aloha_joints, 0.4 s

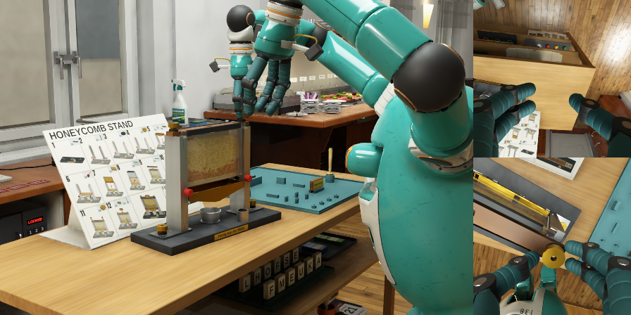R joints 130 68 -90 95 -59 97 -29, 449 -191 292, -1 -1 -100, -13 -99 2, 28, tips 0 -23 145, 12 22 146, -12 22 147. L joints 115 98 -57 109 -62 106 110, 376 324 365, 26 -10 -96, 44 90 3, 38, tips 0 28 146, 12 -27 146, -12 -27 147. Torso joints 468. Base. Camera 319 1374 480, 9 -98 -19, -100 -9 0
[2.001, 1.704, -0.998, 1.899, -1.088, 1.841, 1.917, 0.30, 0.000, 0.028, 0.146, 0.012, -0.027, 0.146, -0.012, -0.027, 0.147, 2.266, 1.181, -1.572, 1.650, -1.035, 1.698, -0.509, 0.23, 0.000, -0.023, 0.145, 0.012, 0.022, 0.146, -0.012, 0.022, 0.147, 0.468, 0.000, 0.000, 0.000]

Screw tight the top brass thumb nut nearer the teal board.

[1.995, 1.703, -1.002, 1.901, -1.090, 1.836, 1.916, 0.30, 0.000, 0.028, 0.146, 0.012, -0.027, 0.146, -0.012, -0.027, 0.147, 2.158, 1.177, -1.423, 1.655, -1.087, 1.761, -1.395, 0.22, 0.000, -0.023, 0.145, 0.012, 0.022, 0.146, -0.012, 0.022, 0.147, 0.469, 0.000, 0.000, 0.000]
